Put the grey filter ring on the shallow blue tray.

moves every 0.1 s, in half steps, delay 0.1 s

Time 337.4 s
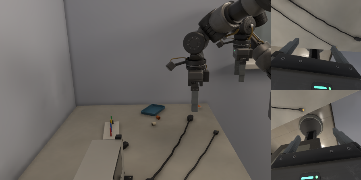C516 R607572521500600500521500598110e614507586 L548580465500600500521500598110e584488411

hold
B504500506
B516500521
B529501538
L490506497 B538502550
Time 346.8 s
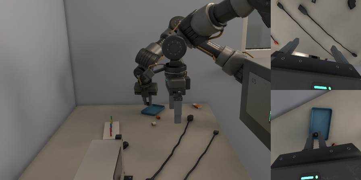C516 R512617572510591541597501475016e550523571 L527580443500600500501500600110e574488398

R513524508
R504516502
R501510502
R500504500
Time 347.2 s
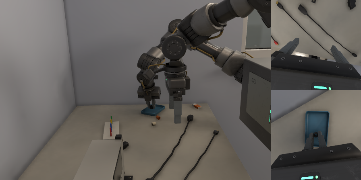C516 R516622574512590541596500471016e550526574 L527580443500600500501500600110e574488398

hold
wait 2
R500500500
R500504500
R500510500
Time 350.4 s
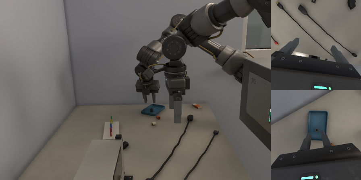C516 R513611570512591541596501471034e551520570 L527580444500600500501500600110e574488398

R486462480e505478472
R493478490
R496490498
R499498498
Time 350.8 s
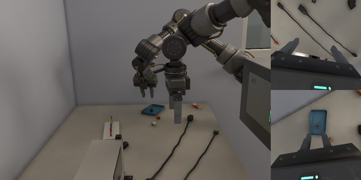C516 R511604567512591541596500471034e552514563 L527580443500600500501500600110e574488398

hold
hold
hold
hold
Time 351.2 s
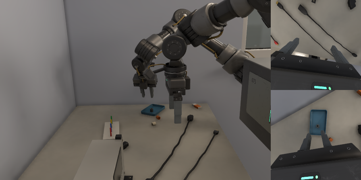C516 R511604566512591541596500471034e552514563 L527580443500600500501500600110e574488398

hold
hold
hold
hold
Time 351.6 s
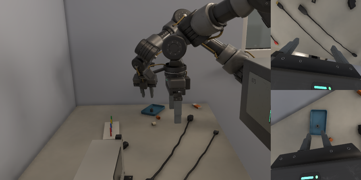C516 R511604566512591541596500471034e552514563 L527580443500600500501500600110e574488398

hold
hold
hold
hold
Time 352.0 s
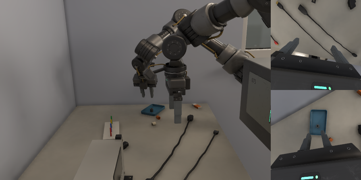C516 R511604566512591541596500471034e552514563 L527580443500600500501500600110e574488398

done
